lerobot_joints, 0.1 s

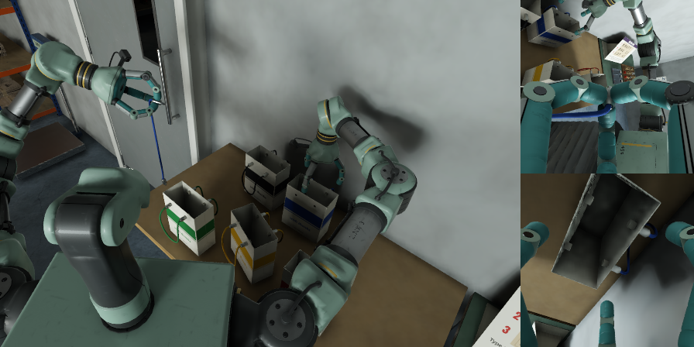R joints 99 42 -97 68 -120 112 -154, 597 -347 1093, -1 0 -100, 80 -60 0, 123, tips 0 -69 147, 60 35 146, -60 34 147. L joints 87 40 -48 87 -77 88 -56, 518 88 1371, 0 -94 -34, 9 -34 94, 6, tips 0 12 132, 8 -4 132, -10 -7 132. Torso joints 452. Base. Camera -170 -163 1801, 73 0 -68, 5 -100 6
{"right_j1.pos": 99.3, "right_j2.pos": 42.0, "right_j3.pos": -97.4, "right_j4.pos": 67.8, "right_j5.pos": -119.8, "right_j6.pos": 111.9, "right_j7.pos": -153.9, "right_grip.pos": 86, "right_thumb_x.pos": 0.0, "right_thumb_y.pos": -69.2, "right_thumb_z.pos": 146.6, "right_index_x.pos": 60.0, "right_index_y.pos": 34.7, "right_index_z.pos": 146.5, "right_middle_x.pos": -60.2, "right_middle_y.pos": 34.5, "right_middle_z.pos": 146.8, "left_j1.pos": 86.5, "left_j2.pos": 40.3, "left_j3.pos": -47.6, "left_j4.pos": 86.9, "left_j5.pos": -76.8, "left_j6.pos": 88.1, "left_j7.pos": -56.5, "left_grip.pos": 5, "left_thumb_x.pos": 0.0, "left_thumb_y.pos": 12.3, "left_thumb_z.pos": 132.4, "left_index_x.pos": 8.3, "left_index_y.pos": -4.1, "left_index_z.pos": 132.1, "left_middle_x.pos": -10.1, "left_middle_y.pos": -6.5, "left_middle_z.pos": 132.2, "t1.pos": 452.3, "forward.pos": 0.0, "left.pos": 0.0, "turn_left.pos": 0.0}

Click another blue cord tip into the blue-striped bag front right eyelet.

{"right_j1.pos": 99.3, "right_j2.pos": 42.0, "right_j3.pos": -97.3, "right_j4.pos": 67.8, "right_j5.pos": -119.8, "right_j6.pos": 111.9, "right_j7.pos": -153.9, "right_grip.pos": 86, "right_thumb_x.pos": 0.0, "right_thumb_y.pos": -68.5, "right_thumb_z.pos": 146.0, "right_index_x.pos": 59.7, "right_index_y.pos": 35.3, "right_index_z.pos": 146.7, "right_middle_x.pos": -60.2, "right_middle_y.pos": 34.4, "right_middle_z.pos": 146.9, "left_j1.pos": 86.6, "left_j2.pos": 40.3, "left_j3.pos": -47.6, "left_j4.pos": 86.9, "left_j5.pos": -76.8, "left_j6.pos": 88.1, "left_j7.pos": -56.5, "left_grip.pos": 5, "left_thumb_x.pos": 0.0, "left_thumb_y.pos": -5.0, "left_thumb_z.pos": 117.9, "left_index_x.pos": -14.6, "left_index_y.pos": 8.0, "left_index_z.pos": 109.1, "left_middle_x.pos": 12.4, "left_middle_y.pos": 6.8, "left_middle_z.pos": 110.5, "t1.pos": 452.3, "forward.pos": 0.0, "left.pos": -0.1, "turn_left.pos": 0.0}
